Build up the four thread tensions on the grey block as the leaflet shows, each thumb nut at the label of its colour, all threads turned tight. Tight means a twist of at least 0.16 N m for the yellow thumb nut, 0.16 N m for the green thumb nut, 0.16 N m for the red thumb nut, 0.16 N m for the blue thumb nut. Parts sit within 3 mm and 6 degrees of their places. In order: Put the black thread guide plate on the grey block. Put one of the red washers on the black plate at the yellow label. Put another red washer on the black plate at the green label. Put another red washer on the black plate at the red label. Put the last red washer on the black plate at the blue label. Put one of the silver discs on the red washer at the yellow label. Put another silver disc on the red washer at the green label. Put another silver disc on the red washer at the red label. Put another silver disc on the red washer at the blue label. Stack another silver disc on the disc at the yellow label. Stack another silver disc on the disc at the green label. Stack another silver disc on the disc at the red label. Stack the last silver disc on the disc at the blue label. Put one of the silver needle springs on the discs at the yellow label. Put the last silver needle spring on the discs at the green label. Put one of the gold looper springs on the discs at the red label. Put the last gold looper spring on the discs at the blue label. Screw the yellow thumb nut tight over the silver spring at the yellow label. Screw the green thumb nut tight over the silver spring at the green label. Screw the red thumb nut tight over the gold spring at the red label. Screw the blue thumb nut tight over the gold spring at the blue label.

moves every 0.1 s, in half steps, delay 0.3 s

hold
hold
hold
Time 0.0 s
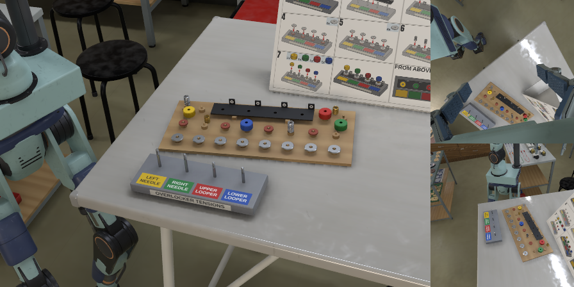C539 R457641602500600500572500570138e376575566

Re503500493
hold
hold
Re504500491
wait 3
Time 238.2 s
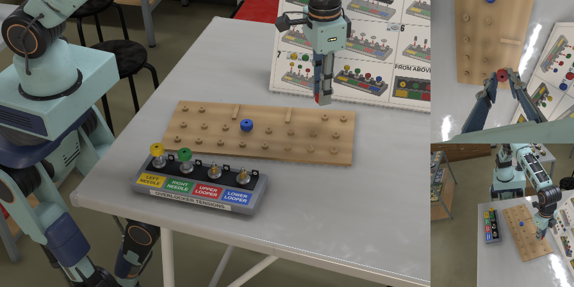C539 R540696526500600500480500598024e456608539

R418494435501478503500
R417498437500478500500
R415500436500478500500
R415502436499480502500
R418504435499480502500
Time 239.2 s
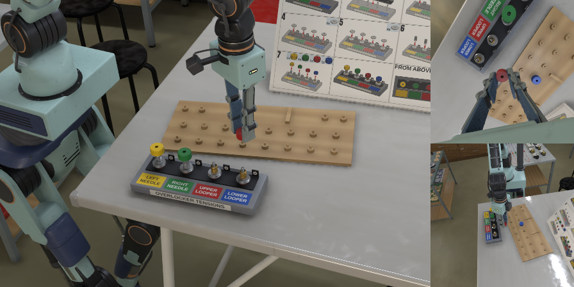C539 R496692493501600500443500582024e425587529

R472502480499492502500
R487502490
R495500496499498502500
R497500496
hold
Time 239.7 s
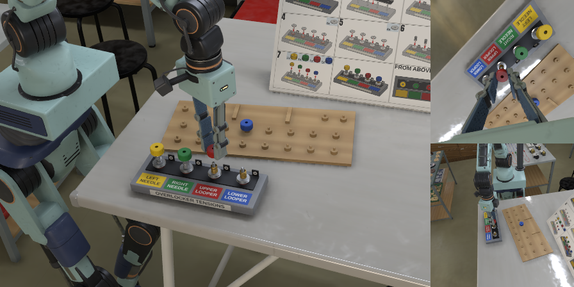C539 R483693483500600500434500575024e418584527

R500500500
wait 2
R500514500
R500528500
R500526500501500498500
R500518500
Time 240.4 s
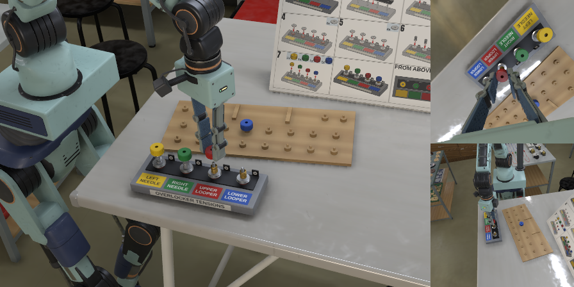C539 R483693483500600500434500575024e418584527

R500510500
R500508500500508500500
R502504501500546500500
R502504501500588500500
R502504501500606500500
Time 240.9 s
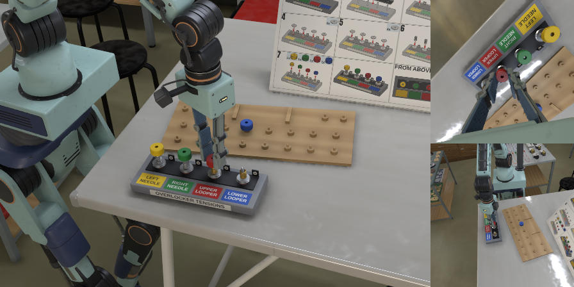C539 R483699483501600500434500575024e419586525

R502504501500610500500
R502504501500612500500
R502504501502610501500
R502504501502610501500
R502504501500612500500
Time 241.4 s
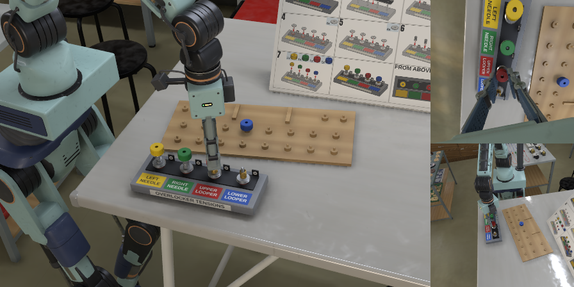C539 R483699483501600500503500600024e421585529

R502504501500608500500
R502502501500610500500
R502502501500610500500
R502502501500610500500
R502502501500610500500
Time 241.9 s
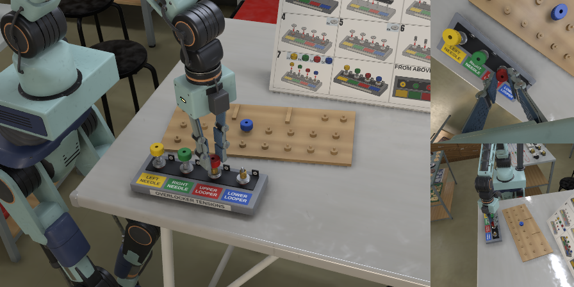C539 R483699482500600499587500549024e425586533

R502502501500610500500
R502502501500612500500
R502502501500612500500
R502502501500610500500
R502502501500608500500
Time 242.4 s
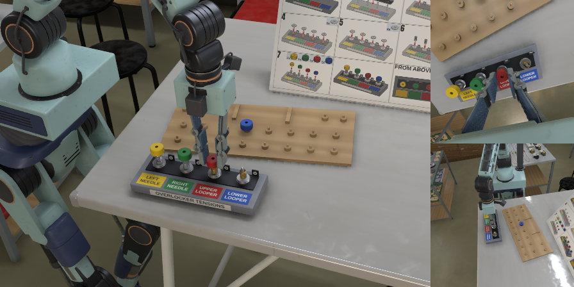C539 R483699482500600500587500450024e429586538

R502502501500608500500
R502502501500602500500
R504502502500562500500
hold
hold
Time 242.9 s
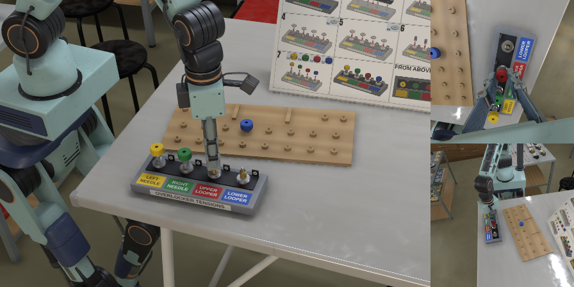C539 R482699482499600500500500400024e434588543

R502502501
R500500500500500500500
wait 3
R502500501500500500510
R502500501500500500509
hold
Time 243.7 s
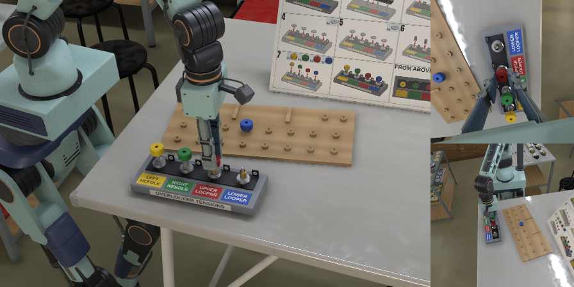C539 R482699483499600500472500404024e435588544

hold
R498500499500496500500
R500502500500464500500
R500502500501424498500
R500500500501402498500
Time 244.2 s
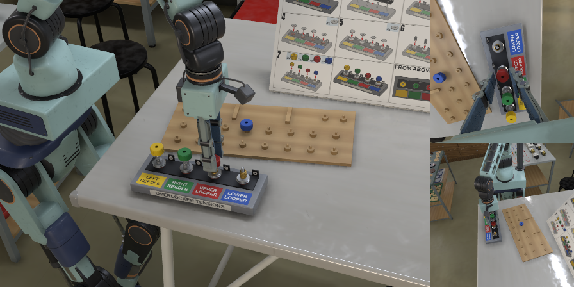C539 R483699483499600500472500404033e435588544

R500500500500398500500
R503500499500396500500
R503500499500398500500
R500500500498398499500
R500500500500396500500
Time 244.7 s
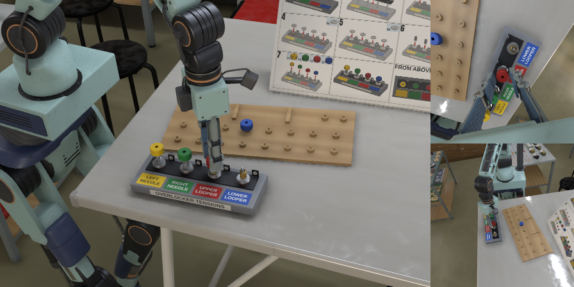C539 R483699483500600500539500408033e432587541

R498500499500398500500
R498502499500396500500
R499500502500396500500
R502500501500396500500
R500500500500396500500
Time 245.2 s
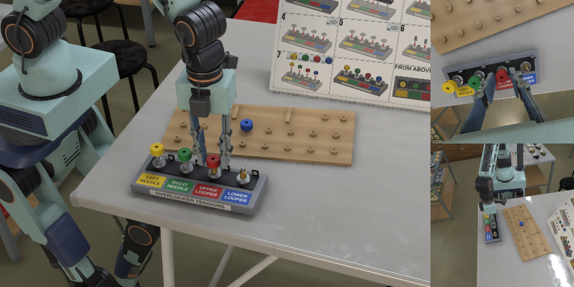C539 R483700483500600499598500481033e428586536

R498500499500396500500
R500500500502398501500
R500500500502396501500
R500500500500396500500
R500500500501398498500
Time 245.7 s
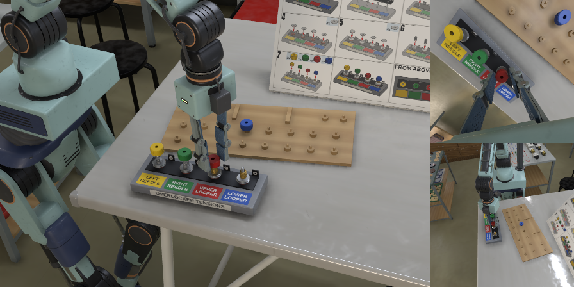C539 R483699483500600499570500571033e424585532

R500500500500396500500
R501500498500398500500
R500500500500396500500
R498500499500398500500
R498500499500398500500
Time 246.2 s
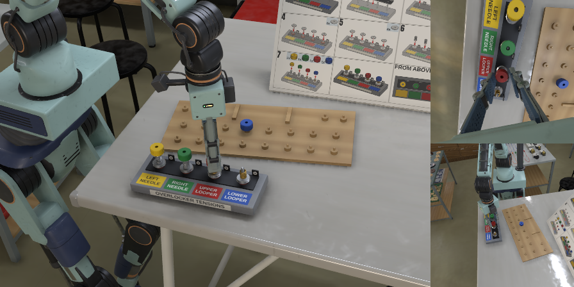C539 R483700483500600500480500598033e421586528

R500500500500398500500
R500500500500396500500
R500500500500396500500
R500502500500396500500
R500502500500398500500
